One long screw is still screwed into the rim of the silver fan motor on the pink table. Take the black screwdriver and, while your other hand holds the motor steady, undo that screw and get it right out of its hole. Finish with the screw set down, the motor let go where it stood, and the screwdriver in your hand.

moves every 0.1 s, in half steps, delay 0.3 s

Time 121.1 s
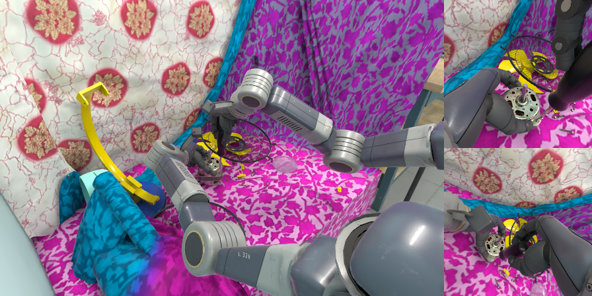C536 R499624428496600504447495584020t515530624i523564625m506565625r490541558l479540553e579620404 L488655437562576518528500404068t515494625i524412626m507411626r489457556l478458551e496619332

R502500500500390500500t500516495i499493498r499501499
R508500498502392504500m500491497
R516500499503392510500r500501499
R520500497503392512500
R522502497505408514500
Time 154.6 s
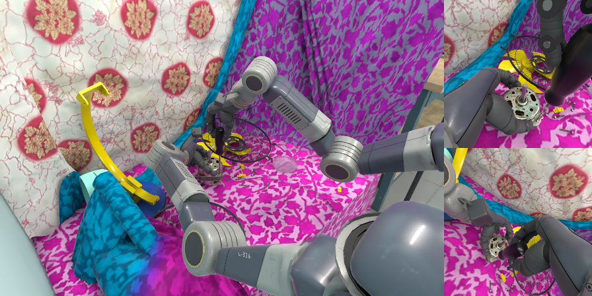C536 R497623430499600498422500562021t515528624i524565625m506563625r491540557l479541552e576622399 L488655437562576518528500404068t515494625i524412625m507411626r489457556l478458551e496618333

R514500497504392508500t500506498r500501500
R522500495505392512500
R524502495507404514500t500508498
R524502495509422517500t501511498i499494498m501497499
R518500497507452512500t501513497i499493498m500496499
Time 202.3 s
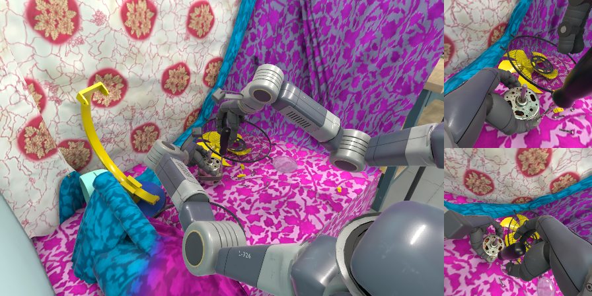C536 R502623431484599497468498595046t514516624i524578626m506577625r490540566l478539559e584621407 L488655437562576518528500404068t515494625i523412625m506411626r489457556l478458551e497618333

hold
Rt501506501i500493500m500494501
Rt501512501i500488500m500489501
Rt500512500i500488500m500488500
Rt500504499i500497499m500498499
Rt501515496i499492498m500492497r500500498l501500499
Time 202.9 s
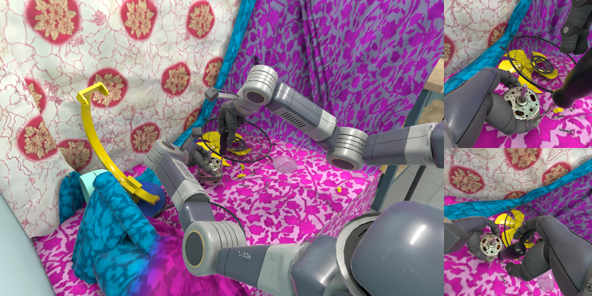C536 R503623431484599498476499597045t515517624i524577626m506576625r490540566l478539559e581619407 L488655437562576518528500404068t515494625i523412625m506411626r489457556l478458551e496619332

Rt502523492i498488496m500489496r500500497l501500497
Rt503531488i498483495m499484494
Rt504530488i498482494r500500497
Rt503527490i498483495m499489496r500500497l500500498
Rt502519494i498487497m500493498l500500498
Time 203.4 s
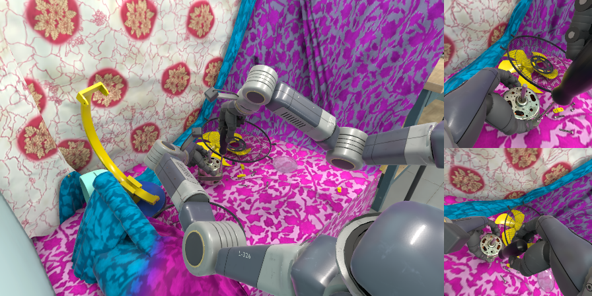C536 R503624431485599497476499597020t515530624i524567625m506564624r490540564l479539558e581619407 L488655437562576518528500404068t515494625i523412625m506411626r489457556l478458551e496619332

Rt502513496i498491498m501496499r500500497l500501498
R496498498502490496500t501509497i499493498m501498499l501501498
R484498493507464488500t501506498i499494498m500499499r500501497l500501498
R476498493511436483500t500505499i499495499m500500499l500501498
R478498495509410482500i499494499l500500498
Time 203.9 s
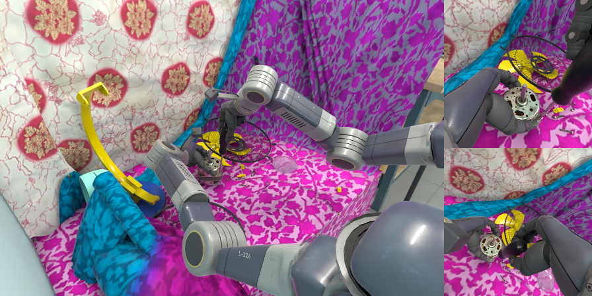C536 R503623431484599498476499597019t515531624i524566626m506563624r490540560l479540555e581619407 L488655437562576518528500404068t515494625i523412625m506411626r489457556l478458551e496619332

R484498497507396486500t501509498i499492498m500498500r499501499l500501498
R490500499502390492500t501514496i499490497m500496499e527486527
R498500500500390498500t502515496r499501499
R504500502498390502500m500496499r500501499
R508500504498390506500t502514496
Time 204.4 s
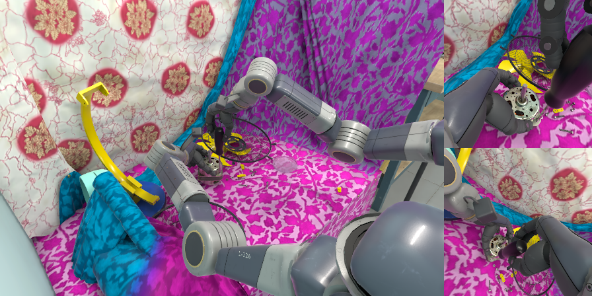C536 R498623430499600500421499561021t515529624i524566625m506563624r490541557l479541552e583616411 L488655437562576518528500404068t515494625i523412625m506411626r489457556l478458551e496619333

R512500507495394510500t501513496m500497499r500501499
R516500509495402514500t501512497i498491498
R517502511495416518500t501511497
R515502511495434516500r500501500
R510500505499464510500m500498500
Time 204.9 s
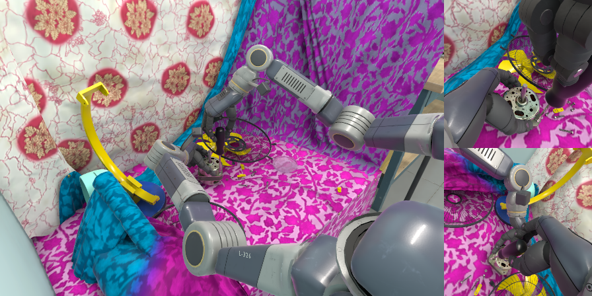C536 R498623431498600498407497462019t515530624i525566625m506562624r490542556l478542551e584608416 L488655437562576518528500404068t515494625i523412625m506411626r489457556l478458551e496618332

Rt501510498i499492498
R504500498t501509498
Rt501508498i499493498m500498499
Rt501507498m500499499
Rt501506499i499494499
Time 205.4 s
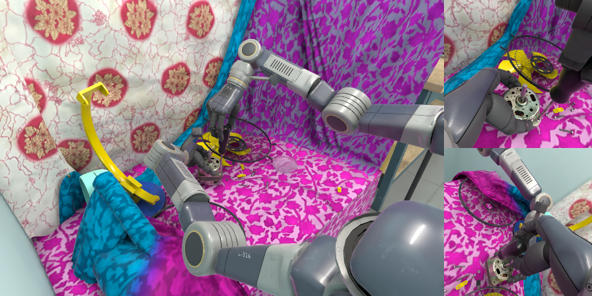C536 R500623433489599492437487424020t515530624i524566626m506563625r490543556l478542551e579597416 L488655437562576518528500404068t515494625i523412625m506411626r489457556l478458551e496619332

R502502498m501500500l500500501
Rt501508498
Ri498493498
R502502496t501507498i499494498
Rt501505499i499495498r500499501
Ri499495499
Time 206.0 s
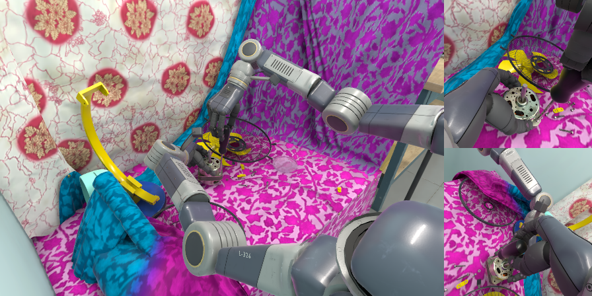C536 R501623433489599492437487424020t515529624i524566626m507563624r490543556l478542551e579597416 L488655437562576518528500404068t515494625i523412625m506411626r489457556l478458551e496619332

Rt501503500i499498500
Rt500501500i500500501r500501499
Rt500499500i500502500m500502500
Rt500497500i500503500m500504500
Rt500496499i500504499m500505500
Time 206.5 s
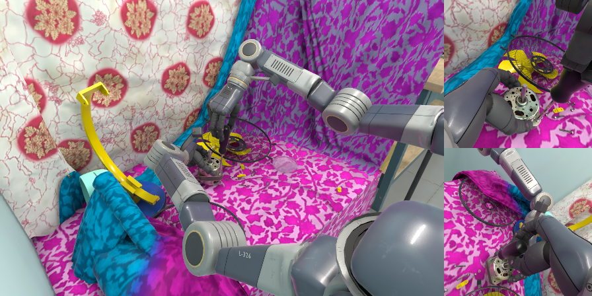C536 R501623433489599492437487424021t515528624i524566626m507563624r490542557l478542552e579597416 L488655437562576518528500404068t515494625i523412625m506411626r489457556l478458551e496618332

Rt500491500i500508500m500509501r500498502l500499501
Rt500490500i500509500m500511501r500499504l501497503
Rr500498506l500499503
Rr500499503l501498504
Rr500500502l501500505
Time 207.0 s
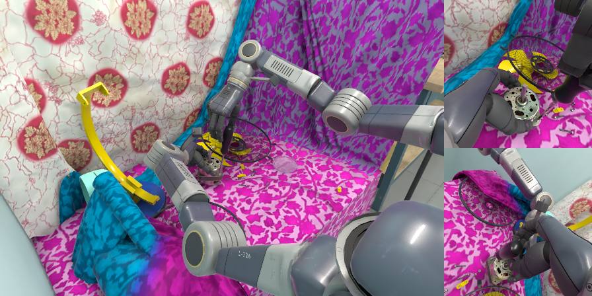C536 R501624433489599492437487424035t515522624i524573626m507571625r490542557l478541552e579597416 L488655437562576518528500404068t515494625i523412625m506411626r489457556l478458551e496619332

Rm499501500r500500502
Rl500500503
Rr500500502
Rr500500502
hold
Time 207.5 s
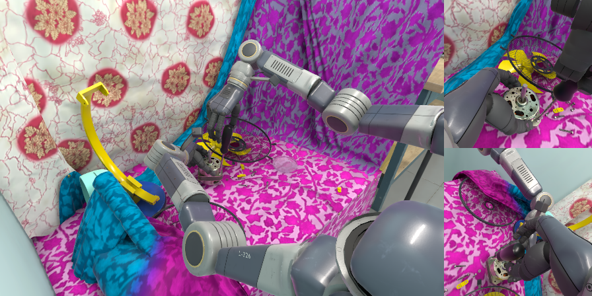C536 R501624433489599492437487424047t515516624i524578626m506578625r490541563l479539559e579597416 L488655437562576518528500404068t515494625i523412625m506411626r489457556l478458551e496619332

hold
R504498500496528498500r500499501
R506498500492558496500
R506498500490578493500r500499501
R504498498490592491500e548572495
R502498496488602491500
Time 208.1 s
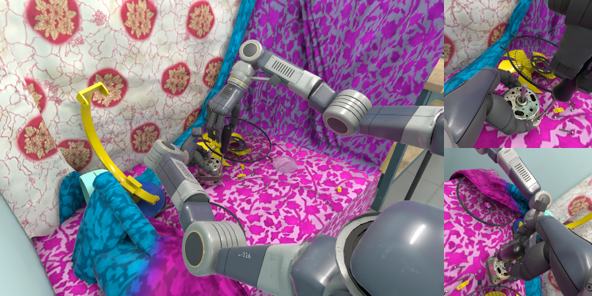C536 R501624433490599492430487430047t515516624i524578626m506578625r490541565l478539559e581600416 L488655437562576518528500404068t515494625i523412625m506411626r489457556l478458551e496619332

R500498496486606493500
R500498498486608491500
R500498496486610491500
R500498496486610491500
R500498498487608489500
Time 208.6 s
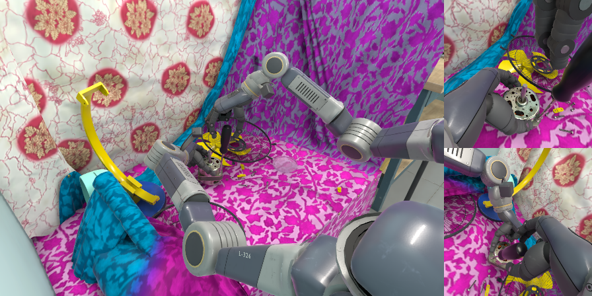C536 R501624433489599491401490511047t515516624i524578626m506578625r490540566l478539559e592619414 L488655437562576518528500404068t515494625i523412625m506411626r489457556l478458551e496619332

R500496498489594489500
R500498498492576492500e451466485
R500498498496546496500
R502498498498516498500
hold
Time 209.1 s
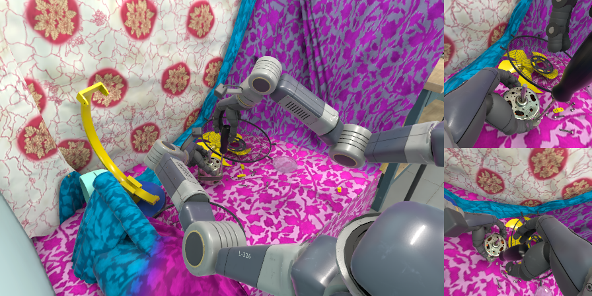C536 R501623433488599490456504590047t515516624i524578626m506578625r490540566l478539559e583618409 L488655437562576518528500404068t515494625i523412625m506411626r489457556l478458551e496619333

hold
R502498498500500500500
hold
R504500498500500502500
R508500498502500506500
R512500499502500508500
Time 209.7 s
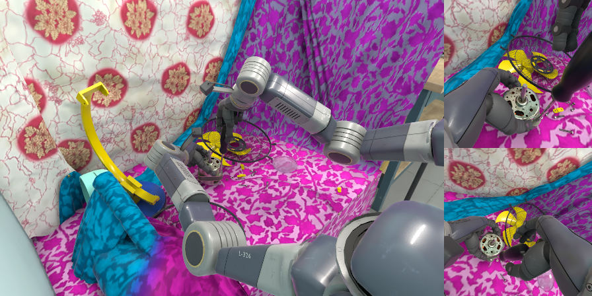C536 R501623433488599490475507597047t515516624i524578626m506578625r490540566l478539559e579615408 L488655437562576518528500404068t515494625i523412625m506411626r489457556l478458551e496618332

hold
hold
hold
hold
hold
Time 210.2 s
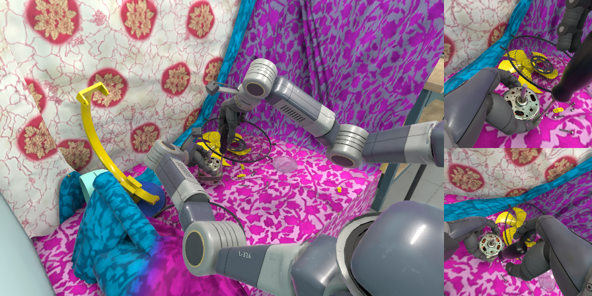C536 R503624433484598491475505597047t515516624i524578626m506578625r490540566l478539559e581618408 L488655437562576518528500404068t515494625i523412625m506411626r489457556l478458551e496618332

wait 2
Rt500507500i500492500m500493500
Rt500512500i500487500m500488500
Rt500512500i500487500m500488500
Rt500506500i500493500m500494500
Rt500503500m500496500
R500498498t501506498i499495498m500497498r500500499
Rt502516495i498490497m500493497r500500497l501500498
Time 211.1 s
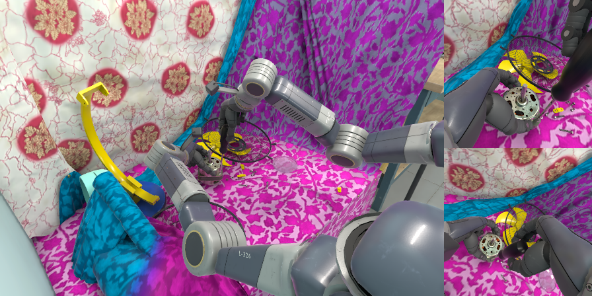C536 R503624433484598491475505597025t514526624i524566626m506567626r490540566l478539559e581618408 L488655437562576518528500404068t515494625i523412625m506411626r489457556l478458551e496618332

R502498498t502519494i498488496m500492496
Rt502517495i498489497m500494498r500500497l501501497
Rt502517495i499488497m500493498r500500497
Rt502516495l501500497
Rt502515496i499489497m500494498r500500497l500500498
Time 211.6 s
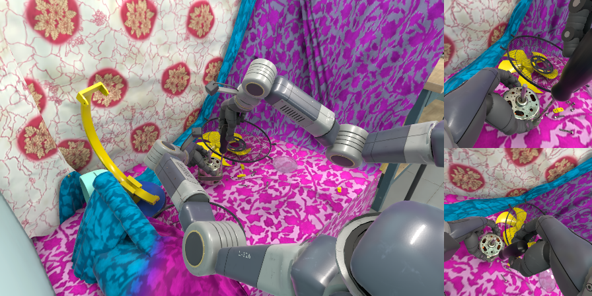C536 R503624433484598491475505597020t515529624i524565625m506563624r490540563l479539558e581618408 L488655437562576518528500404068t515494625i523412625m506411626r489457556l478458551e496618332

Rt502513497i498491498m500496499r500500497l500500498
R496496496502490498500t501507499i498494499m500499500l500500498
R485496489511464491500t501506499i499495499r500501497l500501498
R477496485517436487500t501504499m500500499r499501498
R477498483517412487500t501503499i499496499m500501500r499502500
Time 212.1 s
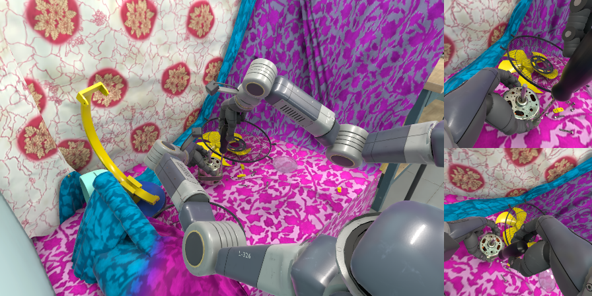C536 R503624433485598491474505596021t515528624i524564626m506563625r491540559l479540554e581618408 L488655437562576518528500404068t515494625i523412625m506411626r489457556l478458551e496619332

R483498487515396489500l500500501e523490525
R490498491508390492500t501505499r500501502e525486527
R496500494504390498500t501508498i499495498m500498499
R502500496502390502500t501511498i499494498m500497499r500501499l500500499
R508500496504388504500r500501498l500501498
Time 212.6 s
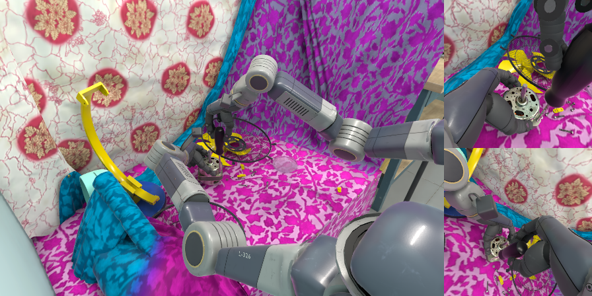C536 R497623430500600499415500553023t515526624i524564626m506564625r490542558l478541553e584616411 L488655437562576518528500404068t515494625i523412625m506411626r489457556l478458551e496619333

R516498493507388510500t501513497i499492498m500496499
R523498491509396515500t500512497r500501498
R523500491511414513500t500510497i499492498m500497499
R519500491511438511500t500509498i499493498l500500499
R510500495506470506500t501508498i499494498m500498499
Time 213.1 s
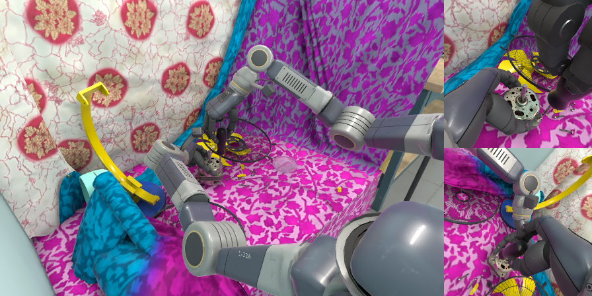C536 R499623429495600503412497452021t515528624i524565626m506563625r490543557l478541552e585609416 L488655437562576518528500404068t515494625i523412625m506411626r489457556l478458551e496619332

Rt501507498
hold
Rt500508498
Rt500505499i500497499m500499499
Rt500501500i500499500m500499500
Rt500499500i500501500m500501500
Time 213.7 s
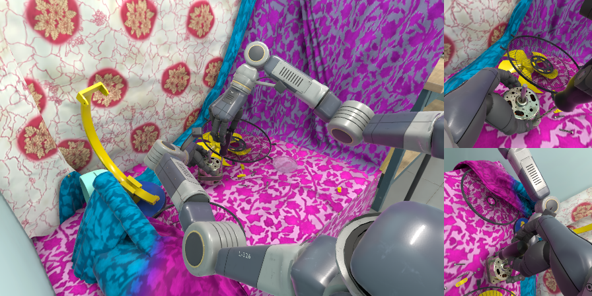C536 R502623428487599505436495423021t515527624i524564625m506563624r490543556l478541551e583606416 L488655437562576518528500404068t515494625i523412625m506411626r489457556l478458551e496619332

Rt500497500i500503500m500503500
Rt500496500i500504500m500504500
Rt500494500i500507500m500508500r500499501l500499501
Rt500491500i500511500m500512501r500500503
Rr500499504l501498505
Rr500497505l501499504
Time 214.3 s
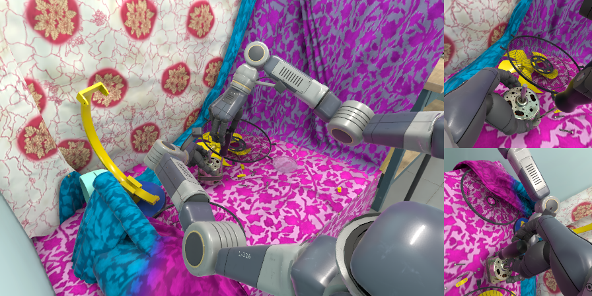C536 R502623428487599505436495423029t514524624i524568626m506566624r490543556l478541551e583606416 L488655437562576518528500404068t515494625i523412625m506411626r489457556l478458551e496619332

Ri500501500r500498506
Rt501500500r500500503l501500505
Rr500501503
Rr500500502
hold
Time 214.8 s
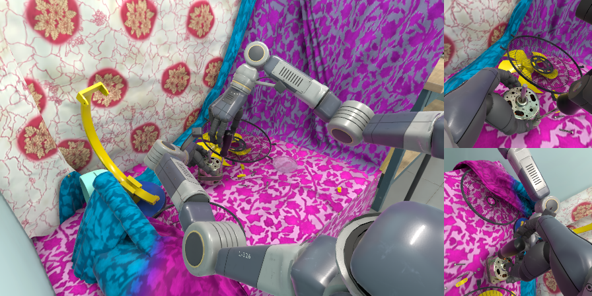C536 R502623428487599505436495423047t514516624i524578626m506577625r490540563l478540555e583606416 L488655437562576518528500404068t515494625i523412625m506411626r489457556l478458551e496619332

hold
R501498490498528502500r500499501
R501498486494558504500
R503498490492582506500
R502498496490600505500
R502498498488608507500
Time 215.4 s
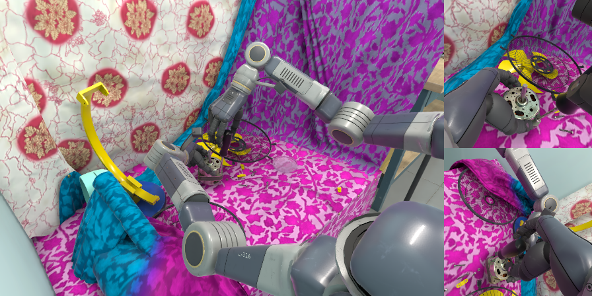C536 R501623427487599506430495429046t515516624i524577626m506577625r490541566l479539560e585609416 L488655437562576518528500404068t515494625i523412625m506411626r489457556l478458551e496619332

R500498496487610509500e511540477
R500498496487610509500
R500498496487610509500
R500498498487610509500
R500498498488606507500
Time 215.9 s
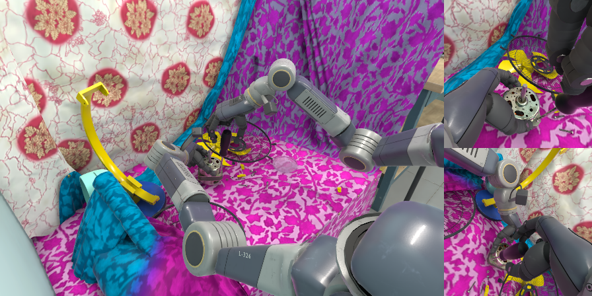C536 R502623426487599508402486515046t515516624i524577626m506577625r490540566l479539560e593625411 L488655437562576518528500404068t515494625i523412625m506411626r489457556l478458551e496619332

R500498498490592507500
R500498498494572506500
R502500498496540502500
R502500498
hold
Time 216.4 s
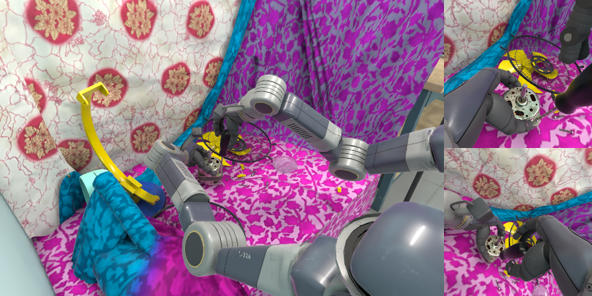C536 R502623426486599509460486591046t515516624i524577626m506577625r490540566l479539560e581625402 L488655437562576518528500404068t515494625i523412625m506411626r489457556l478458551e496619333

hold
R504498502498500502500
R508498506494500504500
hold
hold
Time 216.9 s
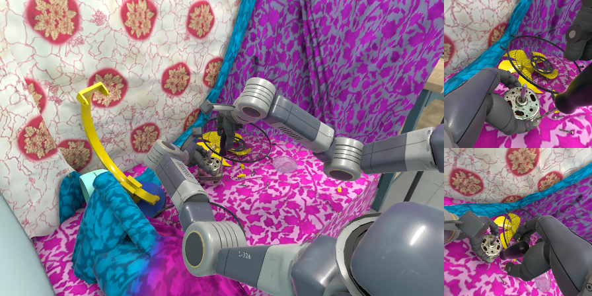C536 R502623426487599510477488597046t515516624i524577626m506577625r490540566l479539560e577623400 L488655437562576518528500404068t515494625i523412625m506411626r489457556l478458551e496619332

hold
Rt500508500i500491500m500491500
Rt500512500i500487500m500488500
Ri500488500m500488500
Rt500505501m500494500
Rt500499500m500497500
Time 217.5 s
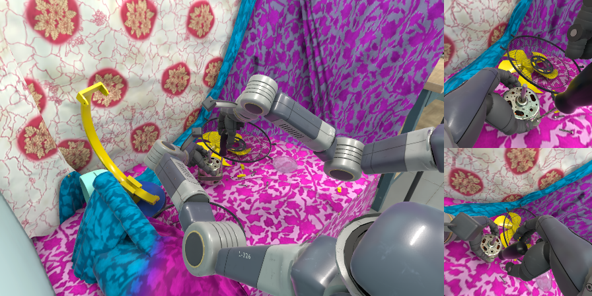C536 R502623427485599507477490597044t515517624i524576626m506576625r490540566l479539560e578623401 L488655437562576518528500404068t515494625i523412625m506411626r489457556l478458551e496619332

Rt501512497i499493498m500494498r500500499l500500499
Rt503525491i498487496m499489495r500500497l500500497
Rt503526491
Rt502523493i498487496m499489496r500500497
Rt502519494m500491496r500500497l501501498
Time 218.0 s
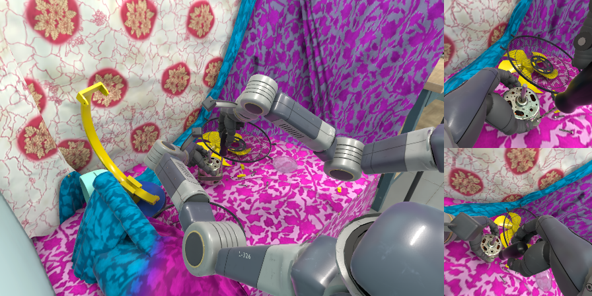C536 R502623427485599507477490597024t515526624i524564626m506564626r490540566l479539559e578623401 L488655437562576518528500404068t515494625i523412625m506411626r489457556l478458551e496619332

Rt501517495i498489497m500492497r500500497l501501498
Rt501510497i499493498m501496498r500500497l501501498
Rt500508498i499494498m500497499r500500497l500500498
R496498502500484496500t500506499i499495499m500498500l500500498e505490512
R484498507499458486500r500501498l500500498
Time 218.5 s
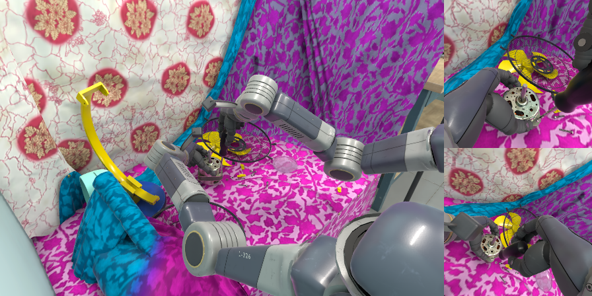C536 R502623427485599507477490597021t515528624i524564626m506563625r490540561l479540556e578623401 L488655437562576518528500404068t515494625i523412625m506411626r489457556l478458551e496619332

R479498511499430480500t501509498m500497499
R479498509499406480500r499501499l500501498
R484500507499394484500t501510498r499501499
R492500506498390492500i499494498
R498500502498388498500t501510498m500496499r500501499
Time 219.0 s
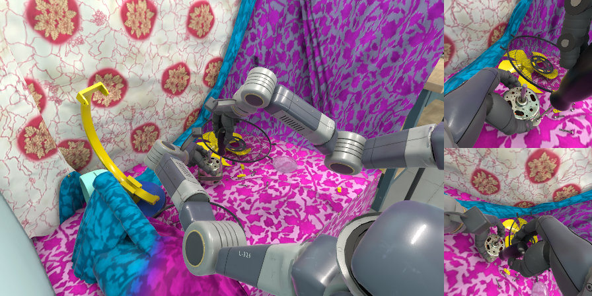C536 R499623428493600503448494585023t515526624i524564626m506564625r491541558l479540553e580620404 L488655437562576518528500404068t515494625i523412625m506411626r489457556l478458551e497618333

R504500500500388502500r500501499
R512502501500390508500
R520502503501390514500t500511498r500501499
R522502503501398518500
R524502503503416518500
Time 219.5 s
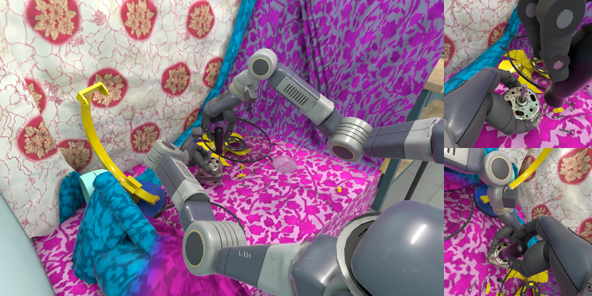C536 R497623430500600500400500498022t515527624i524564625m506563625r490542557l478541551e583614412 L488655437562576518528500404068t515494625i523412625m506411626r489457556l478458551e497618333

R518502501503446514500t500509498m500497499
R510502499502476506500t500508498
Rt500507498i500495499m500498499
Rt500505498i500496499m500499499r500500501l500500501
Rt500504499i500497499r500500502l500500502
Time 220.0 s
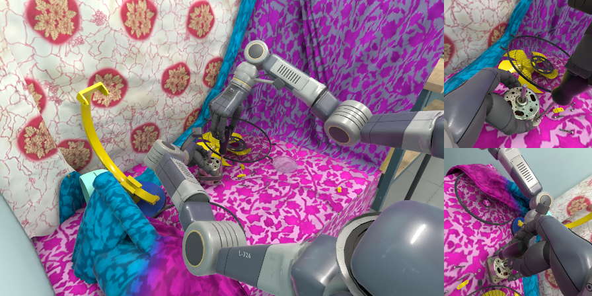C536 R502623431486599497435489425022t515527624i524564625m506563625r490543556l478541551e581604415 L488655437562576518528500404068t515494625i523412625m506411626r489457556l478458551e497618332

Rt501506499i499496499
Rt501510498i499495499m500496499
Rt501505499i499497500m500498500l500500499
Rt500499500i500499500m500500501r500500499l500500499
Rt500498500i500501500m500502500
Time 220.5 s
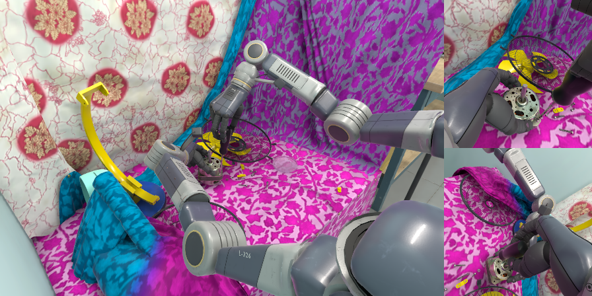C536 R502623431486599497437489423023t515526624i524564625m506564625r490542558l478541553e581604415 L488655437562576518528500404068t515494625i523412625m506411626r489457556l478458551e497618332

Rt500497500i500503500m500503500
Rt500496500i500505500m500505500
Rt500492500i500511500m500510500r500500502l500500501
Ri500511499m500511499r500500503l501498503
Rr500499504l500499503
Rm500504500r500500504l501498505
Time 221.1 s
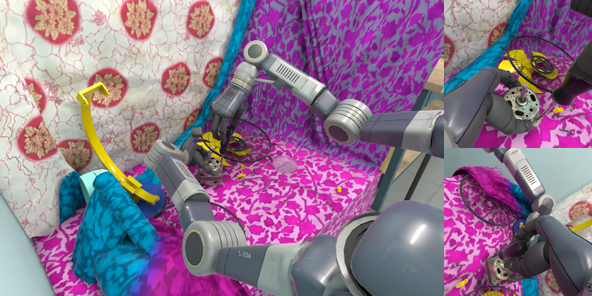C536 R502623431486599497437489423029t515523624i524567626m506567626r490542557l478541552e581604415 L488655437562576518528500404068t515494625i523412625m506411626r489457556l478458551e497618332

Rr500500502
Rr500500502l501499504
Rr500500502l500500502
hold
Rr500500502l500500501
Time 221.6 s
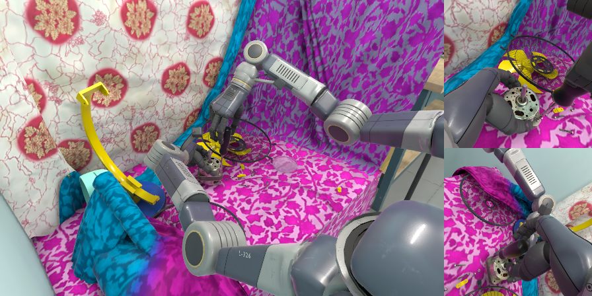C536 R502623431486599497437489423046t514516624i524578625m506578625r490542562l479539557e581604415 L488655437562576518528500404068t515494625i523412625m506411626r489457556l478458551e496618332

Rr500499501
R502498498498514500500
R506498498494540500500r500499501
R508498498490570499500
R504500500486594497500r500499501
R502500498484606497500e537568478
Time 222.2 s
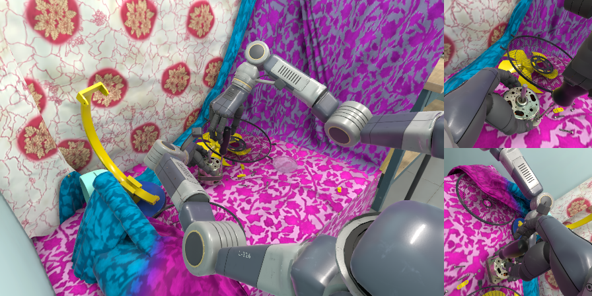C536 R502623431486599497430488429047t514516624i524578625m506578625r490541565l479539560e581606415 L488655437562576518528500404068t515494625i523412625m506411626r489457556l478458551e497618332

R500498496484608497500
R500496496484610499500
R500496496482610499500
R500498496482610497500
R500500498482610497500
